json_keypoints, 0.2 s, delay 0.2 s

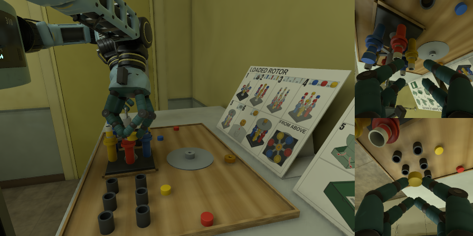R 424 -224 157, -14 -38 -91, 93 -37 1, 18, tips 18 -15 131, 19 19 131, -19 7 128, -19 -7 128. L 442 -9 172, 30 -52 -80, 86 50 0, 29, tips 19 23 131, 19 -22 131, -19 -22 131, -19 22 131. Base. Camera 449 -638 301, 19 94 -28, 98 -21 -3
{"right": {"points": [441.0, -178.6, 266.7, 406.4, -217.0, 156.8, 441.9, -231.2, 157.2], "thumb": [18.3, -15.1, 131.0], "index": [18.6, 19.4, 131.3], "middle": [-18.6, 7.0, 127.8], "ring": [-18.6, -6.7, 127.8]}, "left": {"points": [405.8, 53.4, 267.7, 463.3, 2.9, 172.1, 420.9, -21.8, 172.3], "thumb": [18.5, 22.8, 130.8], "index": [18.6, -22.5, 130.7], "middle": [-18.6, -22.1, 131.0], "ring": [-18.6, 22.2, 131.1]}, "base": [0.0, 0.0, 0.000]}

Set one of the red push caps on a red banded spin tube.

{"right": {"points": [388.4, -95.3, 291.8, 359.7, -136.3, 182.1, 381.2, -145.0, 182.1], "thumb": [18.3, -7.6, 128.2], "index": [18.6, 6.5, 127.3], "middle": [-18.6, 5.6, 127.0], "ring": [-18.6, -4.4, 126.8]}, "left": {"points": [495.7, 131.3, 240.7, 545.3, 77.6, 142.4, 500.1, 58.5, 142.2], "thumb": [18.5, 22.3, 130.6], "index": [18.6, -22.6, 130.8], "middle": [-18.6, -22.1, 131.1], "ring": [-18.6, 22.2, 131.2]}}
